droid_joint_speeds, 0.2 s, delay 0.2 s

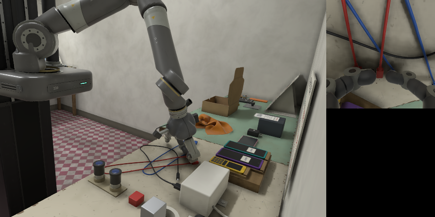R joints -42 53 -38 115 -75 -47 -5, 581 161 771, 20 28 -94, -70 71 7, 15, tips 0 -20 157, 30 124 157, 0 18 160, -30 125 157. Torso joints 753. Camera 751 -535 1146, -36 89 -28, 92 39 7

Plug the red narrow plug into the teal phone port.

[-0.06, -0.02, 0.00, 0.06, 0.07, 0.07, -0.08, 0.90, 0.000, -0.002, 0.005, 0.000, 0.000, 0.000, 0.000, 0.000, 0.000, 0.000, 0.000, 0.000, 0.000]
